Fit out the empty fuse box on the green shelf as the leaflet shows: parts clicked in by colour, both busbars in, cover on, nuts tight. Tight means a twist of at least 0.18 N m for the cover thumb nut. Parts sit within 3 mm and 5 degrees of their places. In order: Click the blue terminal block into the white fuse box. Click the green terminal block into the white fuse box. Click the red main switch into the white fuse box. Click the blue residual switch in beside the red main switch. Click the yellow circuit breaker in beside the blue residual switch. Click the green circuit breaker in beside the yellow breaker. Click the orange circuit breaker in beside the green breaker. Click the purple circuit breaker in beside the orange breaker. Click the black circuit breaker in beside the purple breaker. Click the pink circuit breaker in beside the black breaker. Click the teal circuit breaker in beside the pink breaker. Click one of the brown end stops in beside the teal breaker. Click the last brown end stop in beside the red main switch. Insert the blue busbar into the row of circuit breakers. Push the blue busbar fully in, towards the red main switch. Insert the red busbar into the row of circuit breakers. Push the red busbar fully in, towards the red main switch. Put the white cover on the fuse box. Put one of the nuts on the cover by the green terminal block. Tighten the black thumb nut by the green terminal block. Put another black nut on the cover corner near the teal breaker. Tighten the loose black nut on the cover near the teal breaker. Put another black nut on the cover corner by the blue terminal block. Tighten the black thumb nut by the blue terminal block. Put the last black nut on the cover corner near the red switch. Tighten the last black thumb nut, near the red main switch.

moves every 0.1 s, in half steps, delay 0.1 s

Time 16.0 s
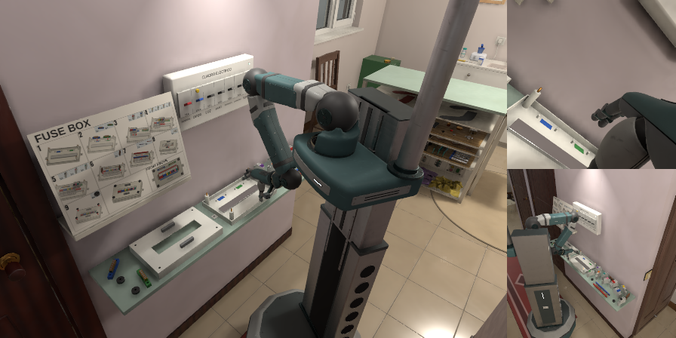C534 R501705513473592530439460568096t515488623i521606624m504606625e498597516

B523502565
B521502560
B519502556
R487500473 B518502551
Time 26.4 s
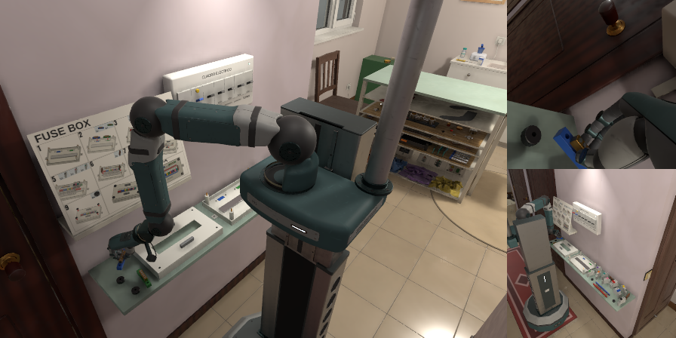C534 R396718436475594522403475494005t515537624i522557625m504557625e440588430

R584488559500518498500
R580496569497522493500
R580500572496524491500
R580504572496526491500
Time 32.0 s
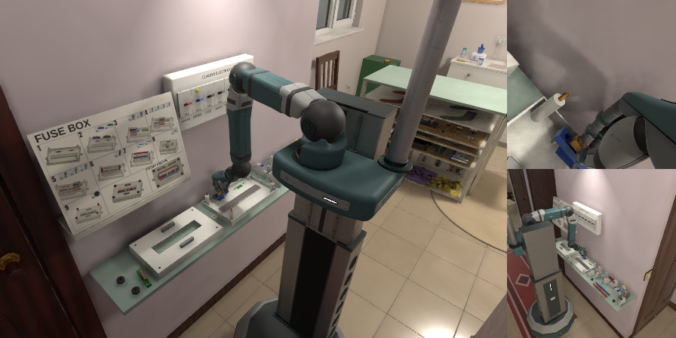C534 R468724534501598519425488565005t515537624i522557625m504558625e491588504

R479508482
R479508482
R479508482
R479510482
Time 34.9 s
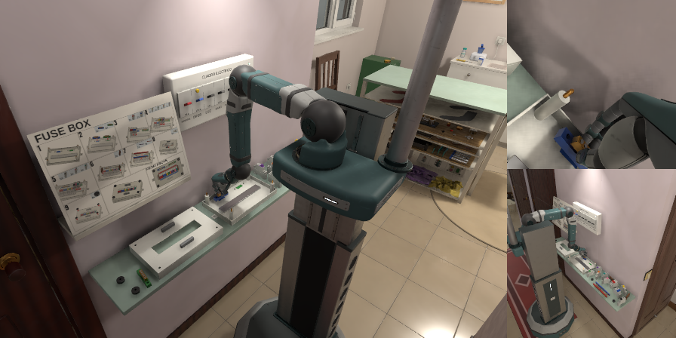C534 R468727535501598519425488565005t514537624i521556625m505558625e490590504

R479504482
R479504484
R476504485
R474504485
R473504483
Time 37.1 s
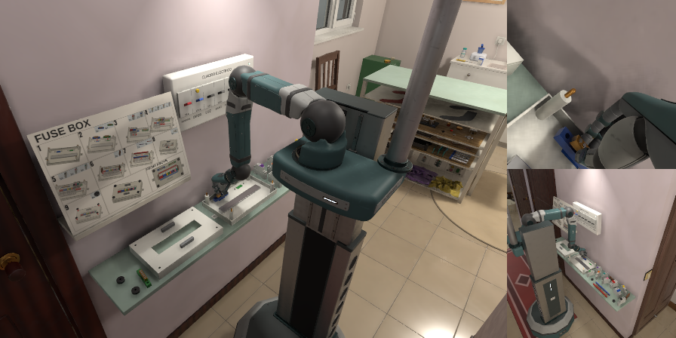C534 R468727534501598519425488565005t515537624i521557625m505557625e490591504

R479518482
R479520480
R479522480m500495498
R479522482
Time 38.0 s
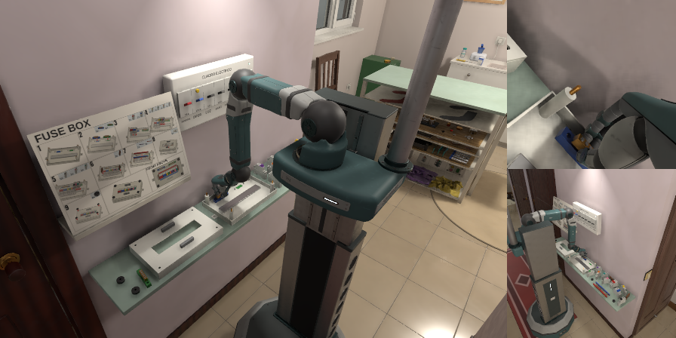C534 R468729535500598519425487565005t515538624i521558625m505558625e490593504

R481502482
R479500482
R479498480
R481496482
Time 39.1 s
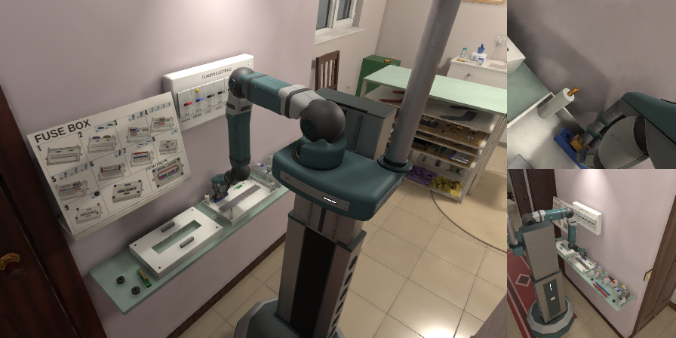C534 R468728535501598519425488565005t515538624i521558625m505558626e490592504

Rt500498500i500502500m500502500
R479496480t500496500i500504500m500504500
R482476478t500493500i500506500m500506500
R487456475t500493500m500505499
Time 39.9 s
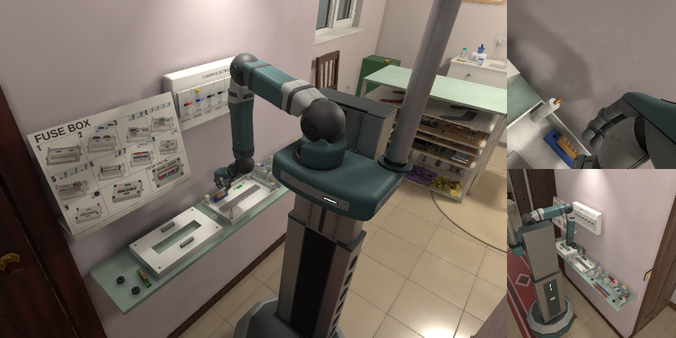C534 R472716531501598519425488565021t515529624i521564625m505565625e491581504

hold
hold
Ri500501501
Rt500496501i499506502m500496498
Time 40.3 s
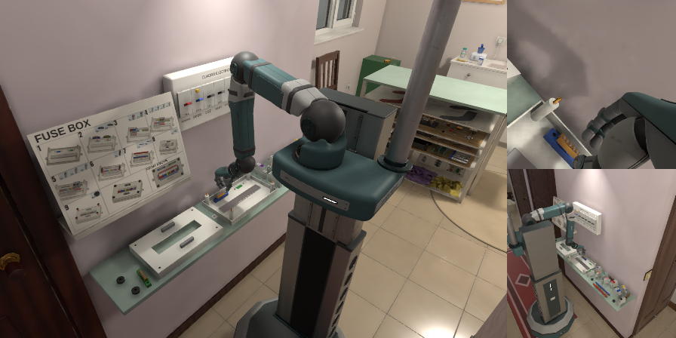C534 R473716530501598519425488565021t515529624i521565625m505565625e492580504

Rt500483503i498519503m500484486
Rt500470501i496531500m501478467
Rt501467498i495532496m502483460
Rt500475497i496522496m501496470
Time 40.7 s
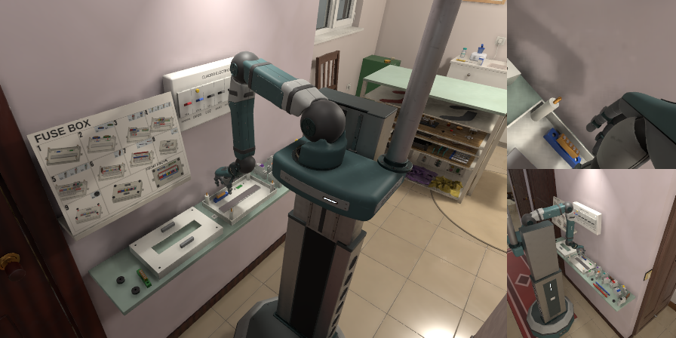C534 R473716530501598519425488565045t515507626i519590627m505545600e492580504

Rt500486497m501500485
Rm500499494
Rm500500495
hold
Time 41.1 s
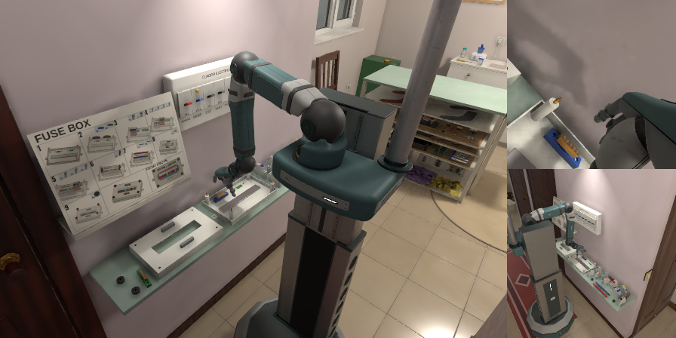C534 R473716530501598519425488565071t515488623i516606623m506542577e492580504

hold
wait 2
R476500477502500498500t500502501i500498501
R462496454504494499500t500517502i499482502
R447490429506486501500
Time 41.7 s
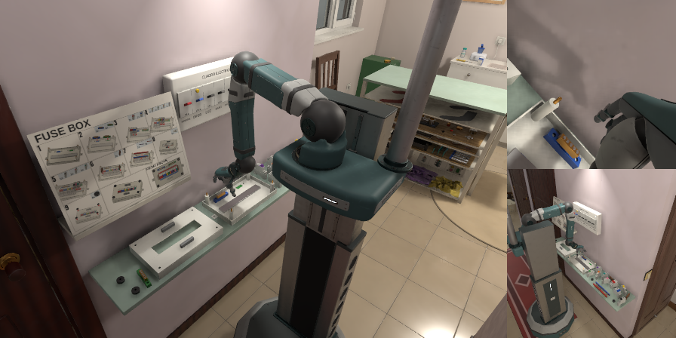C534 R473716530501598519425488565071t515488623i516606624m506543574e491580503

R434484408510478502500i500487500
R429484395510474502500t500508499i500491499
R426486388510472502500t500509499i500489500
R426486386508470502500t500511499i500488500
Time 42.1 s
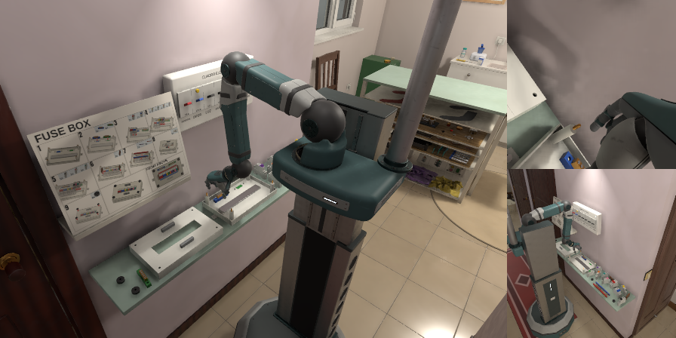C534 R464713517496597524416484552044t515506625i515586625m506543574e483578496

R429490384508470502500t500512500i500488500
R429496382506470501500t500510500i500488500
R431500381504470499500t500509500i500495500
R431504381505470497500t500509500i500495500
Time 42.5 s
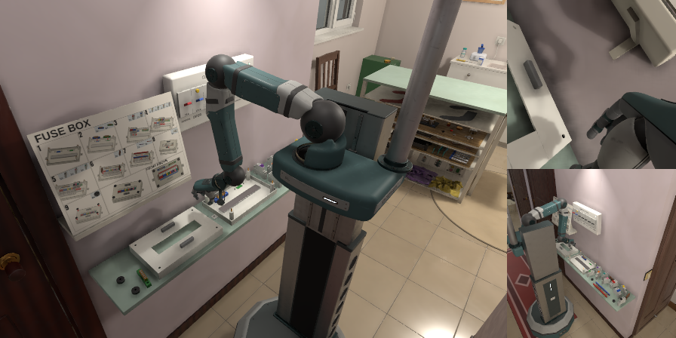C534 R453710499489596527407481531023t515519624i515571625m506543574e473578483

R434506379505470495500t501500500i500496499
R436510380505470495500t500504499i501490498m500500498
R436510380503470494500t500501500i500499500m500501500
R438510380503470494500t500506499i500496499m500500499
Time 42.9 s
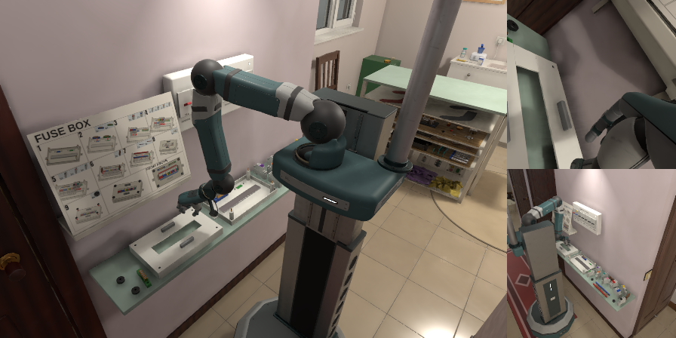C534 R441711480485595527402483508014t515525624i515564625m506543574e465578468

R440508380503472494500t500502501i500503501m500500501
R442508381503472493500t500503500i500497500
R439506382505472493500t500498501i500503501
R441506385505474495500t500499500
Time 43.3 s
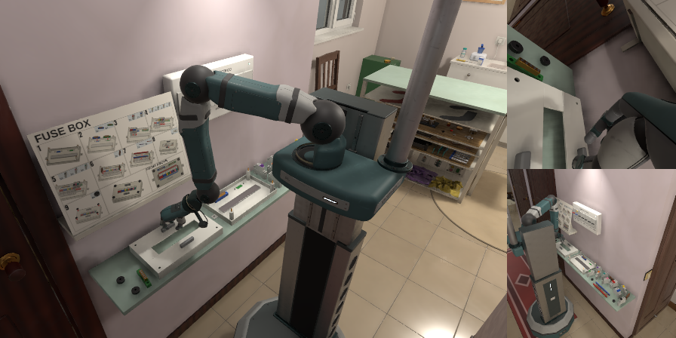C534 R430712461484595526402487486010t515529624i516564625m506543574e461578453

R441504385505474495500
R443504385505476493500
R443504385505476493500
R444504387505478495500
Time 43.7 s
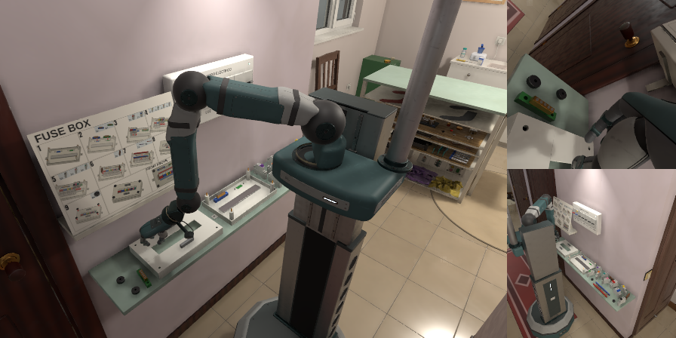C534 R417713443483595526406493466012t515528624i516565625m506544574e460578439

R444504387505478495500
R444504389505480495500
R444504389507480495500
R446504392507480495500
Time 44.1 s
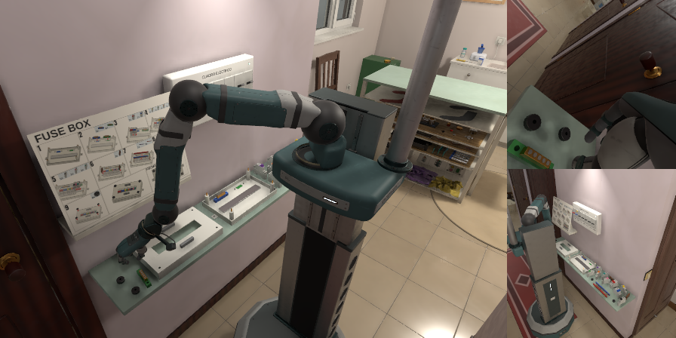C534 R405713424483595526413498451012t515528624i516565625m506544574e460580428

R446506392507482495500
R445506394507482495500
R448506398507484495500
R455504408505486497500
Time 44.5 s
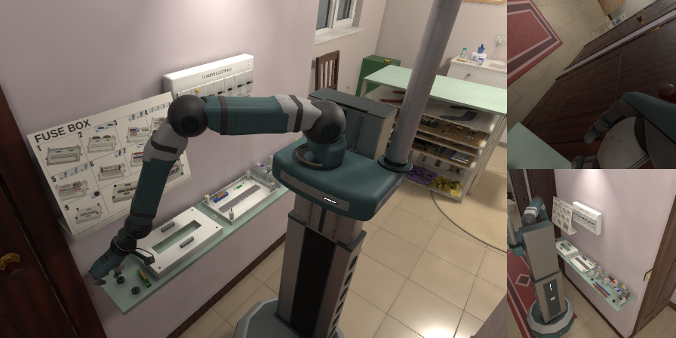C534 R393713406483595528421504439012t515528624i516565625m506544574e461586418

R473504438502492498500
R490504468
R499504482
hold
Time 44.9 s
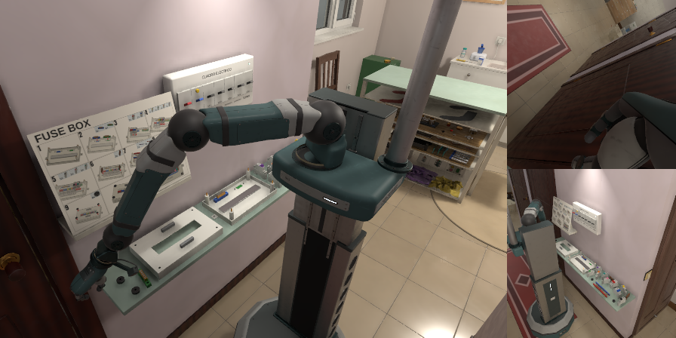C534 R387713396483594529426507433012t515528624i516565625m506544574e461592414

hold
B492500500
B478500500
B463500499
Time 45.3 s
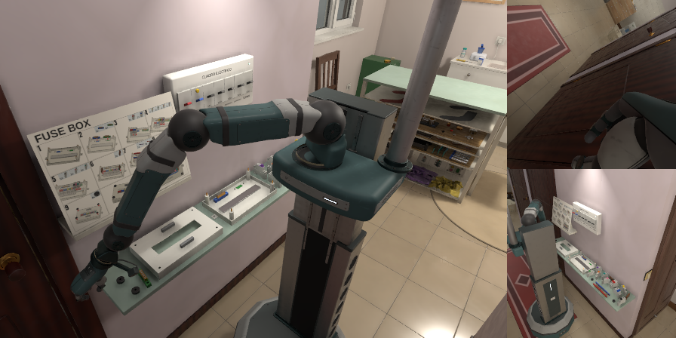C534 R387713396483594528426507433012t515528624i516565625m506544574e462591414

B451500499
B443500499
B441500499
B444500499
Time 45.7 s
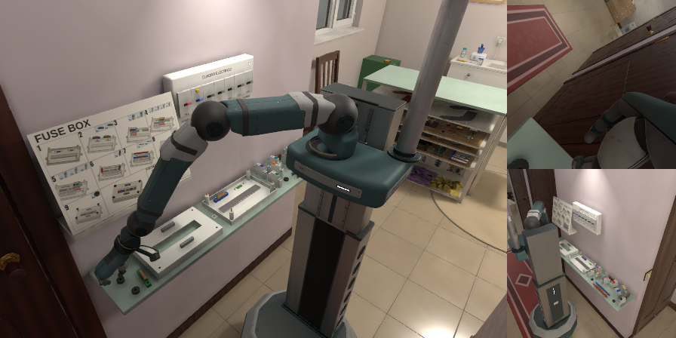C534 R400713411483594528426506433012t515528624i516565625m506544574e475591429

B451500499
B463500499
B477500500
hold
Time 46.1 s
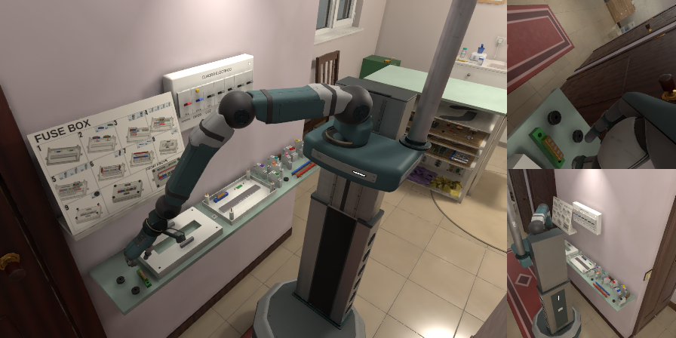C534 R414713427483594528425506434012t515528624i516565625m506544574e488591445

hold
hold
hold
hold
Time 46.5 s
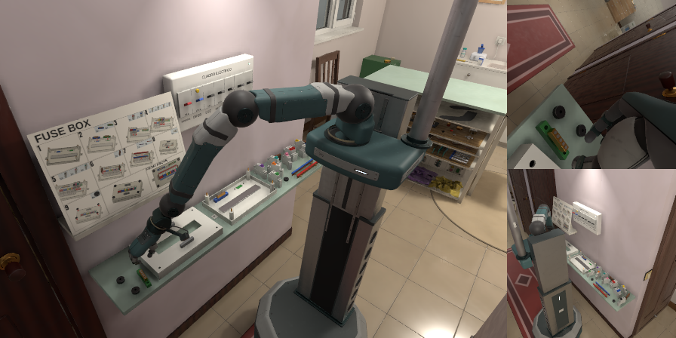C534 R415713429483594528425506434012t515528624i516565625m506544574e490591447

hold
hold
hold
hold
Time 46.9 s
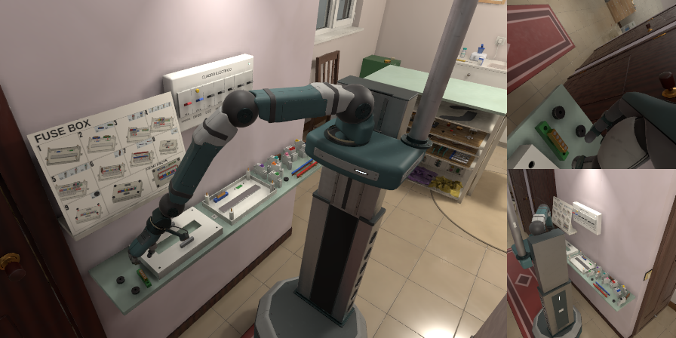C534 R415713428483594528426506434012t515528624i516565625m506544574e490591446

R494530480
R487558473501500496500
R487570471
R488564475t500501500
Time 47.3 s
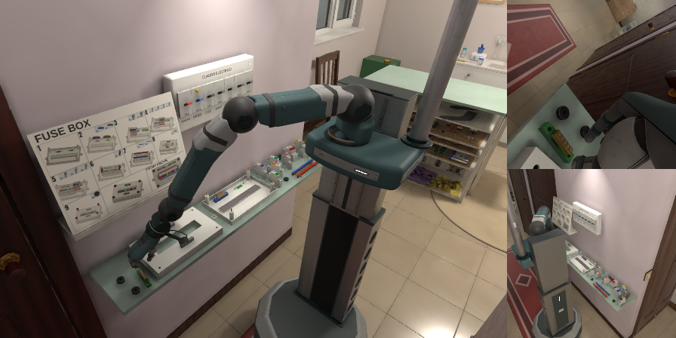C534 R414718427484595528426507434012t515528624i516565625m506544574e490598446

R494552480
R497540485
R499526485
R497514485
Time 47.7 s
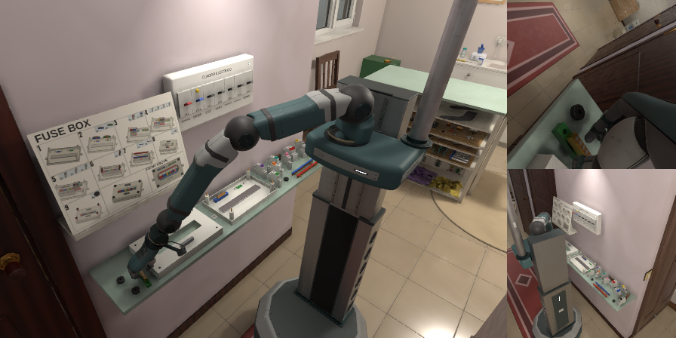C534 R413728426485595528426508433011t515528624i516565625m506544574e491610446

hold
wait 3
R497506485
R496508481
R496508477
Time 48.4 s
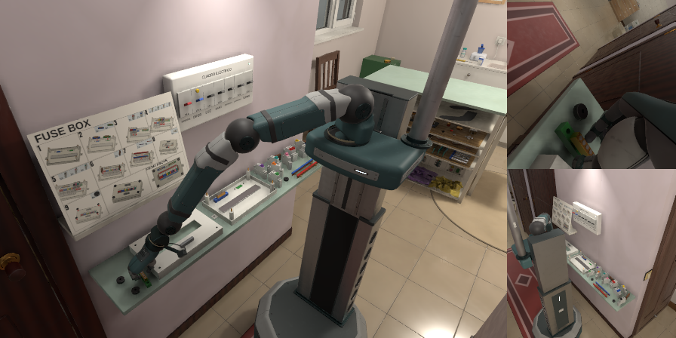C534 R413729426484595528426508433011t515529624i516565625m506544574e491611446

R496510477
R496508481
R495508483
hold
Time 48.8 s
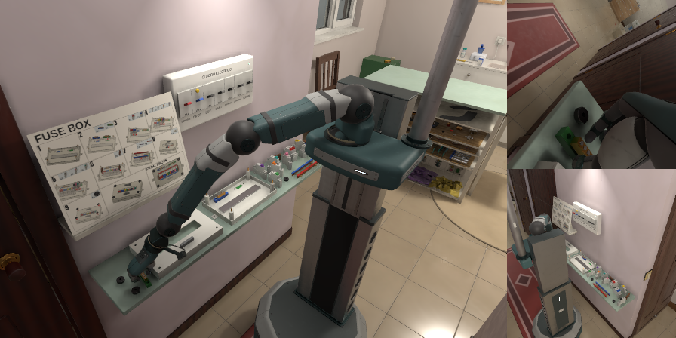C534 R413730424485595528426508433011t515529624i516565625m506544574e492613445

hold
R498506487
R498506491502500498500
R497506493504500499500
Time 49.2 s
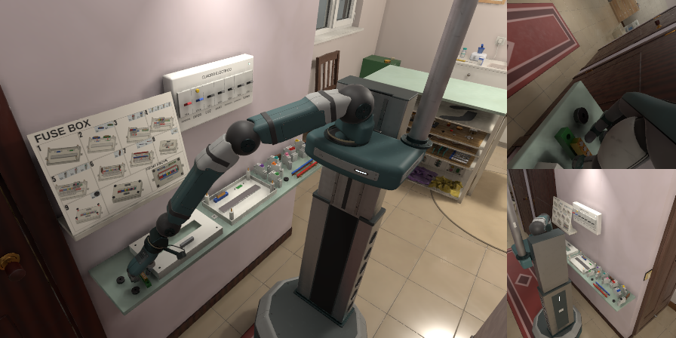C534 R413730424485595528426508433011t515529624i516565625m506544574e492613445

R496506491
R496506489
hold
hold
Rt500505500i500495500
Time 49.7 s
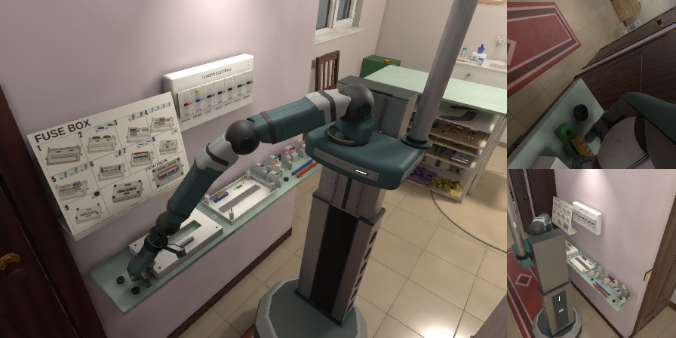C534 R413730426485595529426509433011t515529624i516565625m506544574e492612446

hold
Ri500495500
Rt499504500i500495500
Rt499504500i500495500
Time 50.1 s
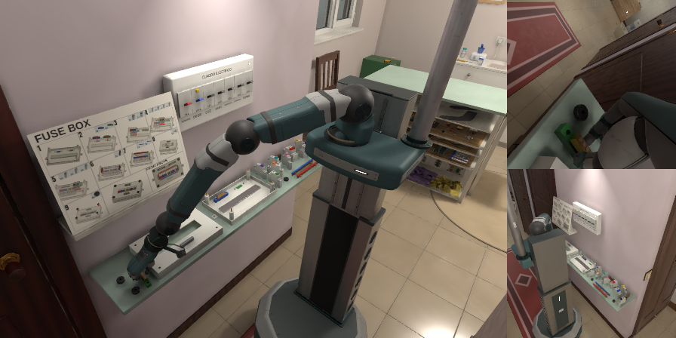C534 R413730426485595529426509433004t516533624i516560626m506544574e492612446

Rt500504500i501495500
Rt500501500i500498500
Rt501507497i501492497m500500499
Rt502515495i503485494m500500497
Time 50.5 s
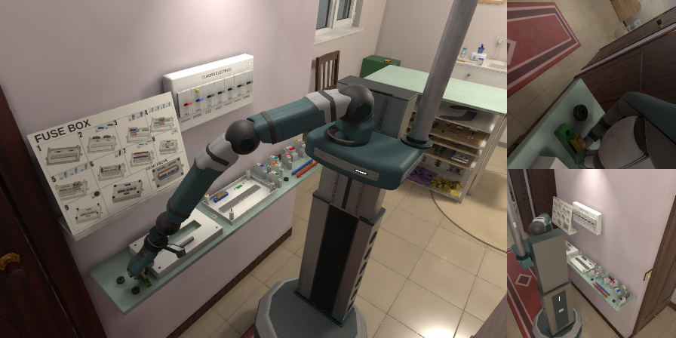C534 R413730426485595529426509433001t515535625i516558626m506544574e492612446

Rt502520492i503481491
Rt502519493i503482492m500500497
Rt502519493m500500497
Rm500500497
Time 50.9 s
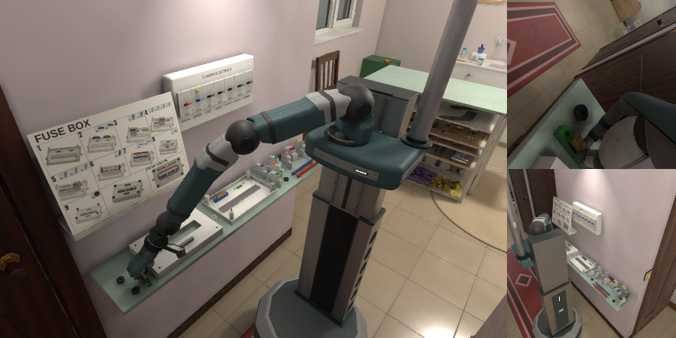C534 R413730426485595529426509433000t515537624i516556625m506544571e492612446

Rm500500497
hold
Rm500500497
R497504485
R497488485m500500497
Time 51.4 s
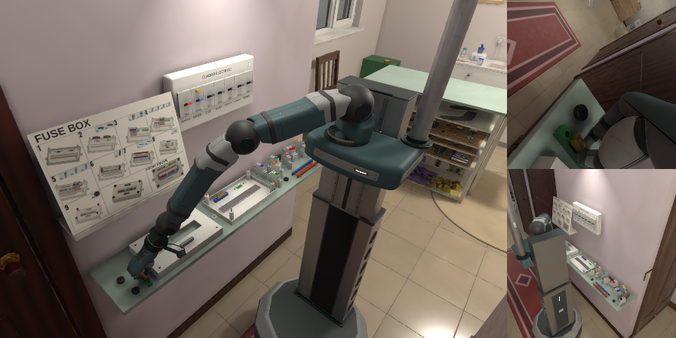C534 R413730426485595529426509433000t515537624i516556625m506544566e492612446

R500468490
R513456507502504500500
R527452528502506500500t503519493m500501498
R540456546502510500500
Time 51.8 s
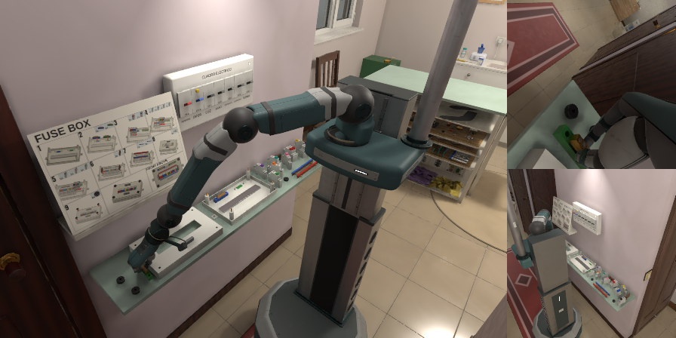C534 R414722428485595529426508434000t515537624i516556625m506544564e490603446

R549462560502512500500
R554466568502512500500
R556468568502514500500
R556474570502514498500
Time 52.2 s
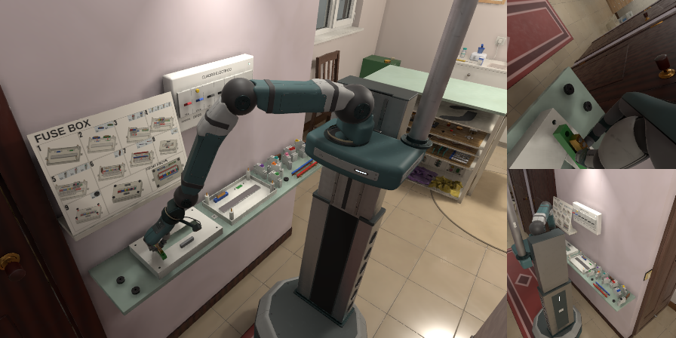C534 R425713444486594530421507439000t515537624i516556625m506545563e489585452

R555478572502516498500
R555484572502516500500
R555488572502518500500
R554494569502518498500
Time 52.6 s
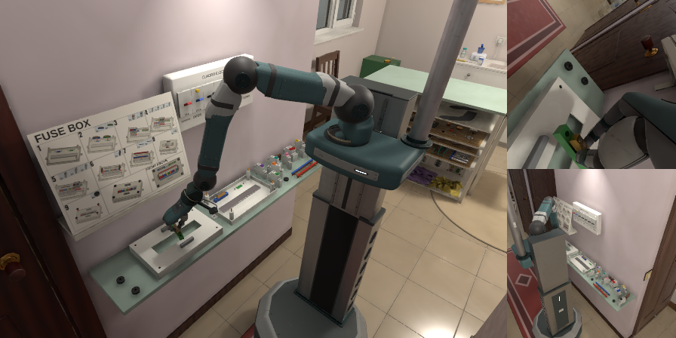C534 R438708461489594531415507448000t515537624i516556625m506545563e489574461

R554500569502520498500
R554506569502520498500
R554508569502522500500
R554508569502524500500
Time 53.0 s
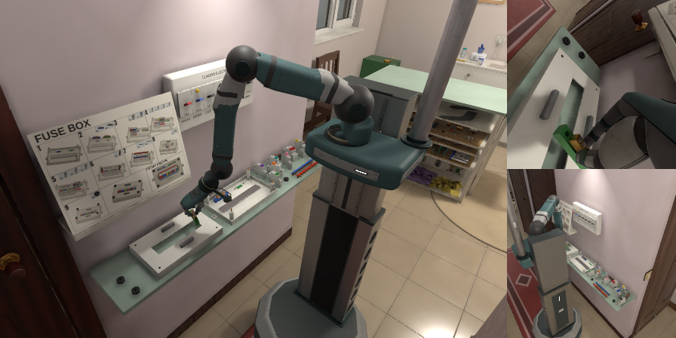C534 R450707480493595532408507461000t515537624i516556625m506545563e490569472

R552508569502524498500
R550508569502524498500
R550508569502526498500
R550508569502528498500
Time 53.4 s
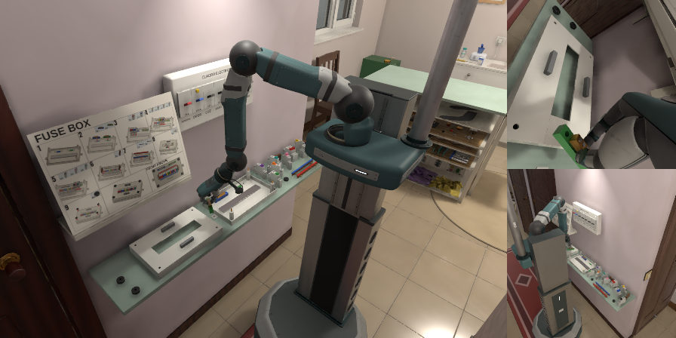C534 R463708498499595532403507477000t515537624i516556625m506545563e492569485

R546506568502528498500
R544506568502528498500
R544506568502530498500
R544506570502530498500
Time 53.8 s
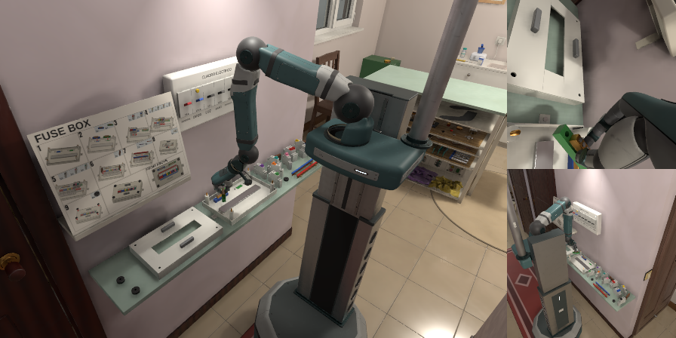C534 R475709517506595531400507496000t515537624i516556625m507545563e496569500

R542504569502530498500
R540504569502530498500
R539504571502530498500
R539506571503530496500
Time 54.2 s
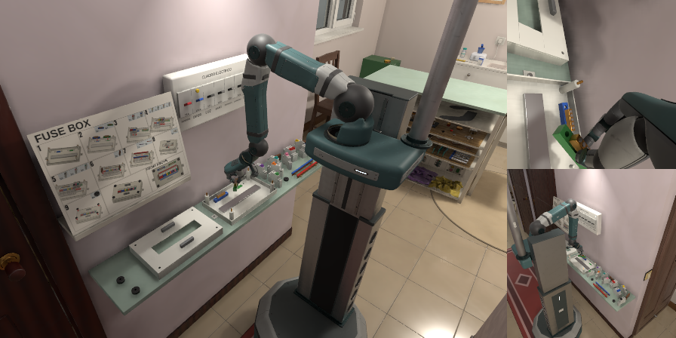C534 R487709536512595529402507518000t515537624i516556625m506545563e504569515

R539504573503528496500
R537504574502528498500
R537504572502528498500
R533504570502526498500
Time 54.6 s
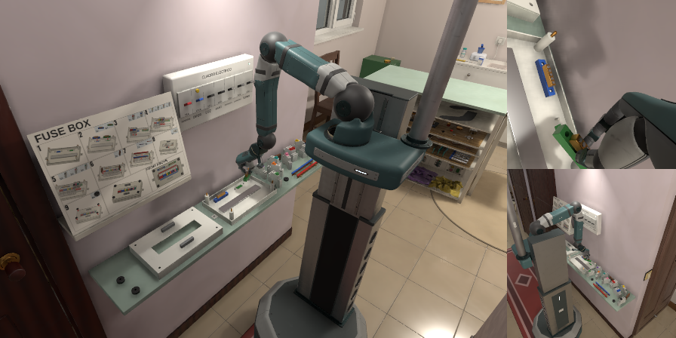C534 R499710555518595526407507537000t515537624i516556625m506545563e514569528

R527504560502522498500
R508502530500514498500
R492502500
R480500486502502498500
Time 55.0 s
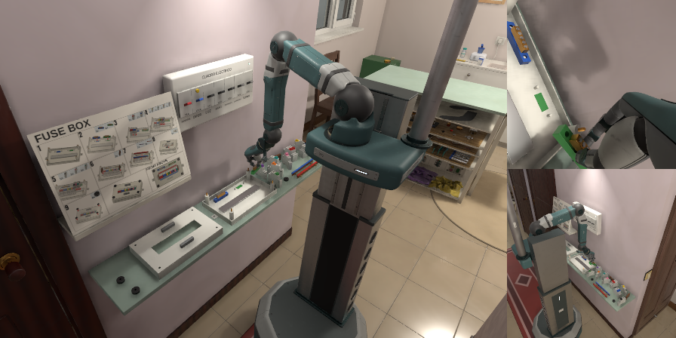C534 R507710567521595523413508548000t515537624i516556625m507545563e524570536

R479502484
hold
B501500500
B508500500
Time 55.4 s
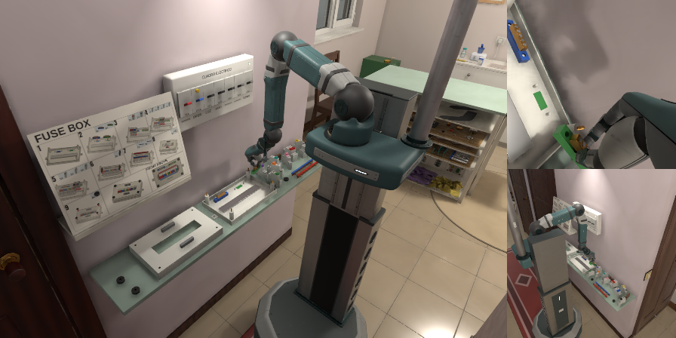C534 R508711568521595523413507548000t515537624i516556625m507545563e524570536

B521500500
B536500500
B547500500
B555500500
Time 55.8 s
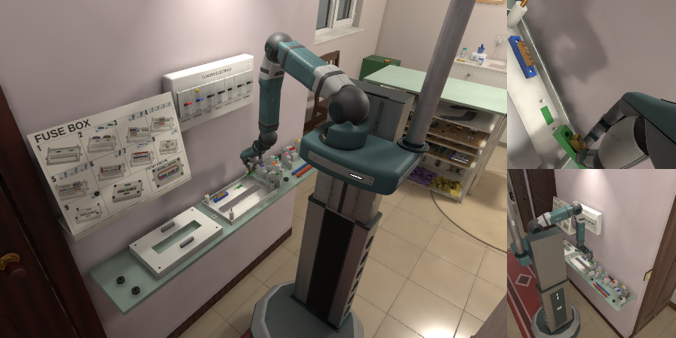C534 R500711560521595523413507548000t515537624i516556625m506545563e518570530

B559500501
B559500501
Rt504519493 B553500500
B544500500
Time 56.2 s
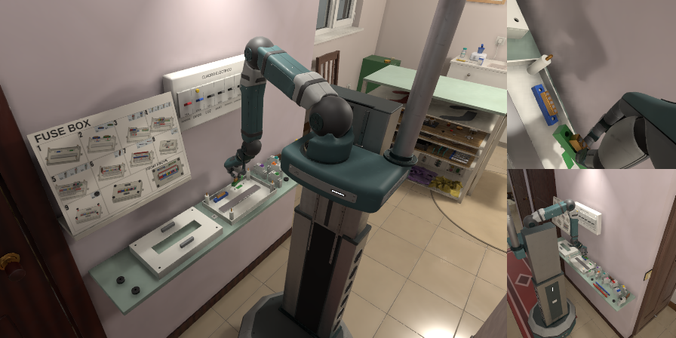C534 R484711541521595524413508548000t515537624i516556625m506545563e502570512

B531500500
B515500500
B505500493
B502500478
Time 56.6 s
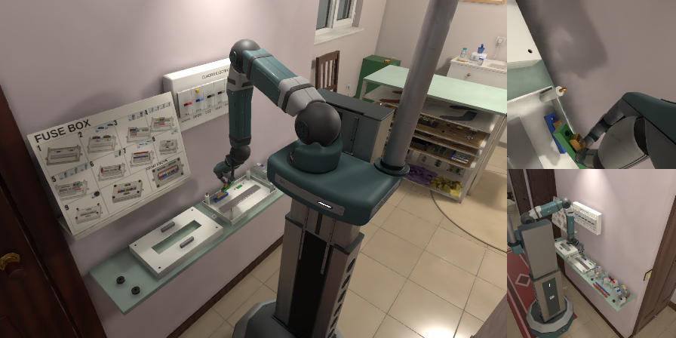C534 R475710531522595524413508549000t516537624i516556625m506545563e494570502

B501500458
B500500445
R498498487 B500500441
B499500449
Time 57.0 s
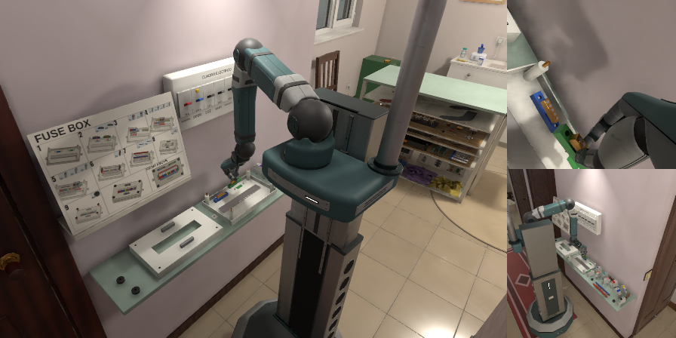C534 R485712542525595520420509559000t516537624i516556625m506545563e499570507

B499500464
R492492466 B499500484
R483498472
R484504489500500498500
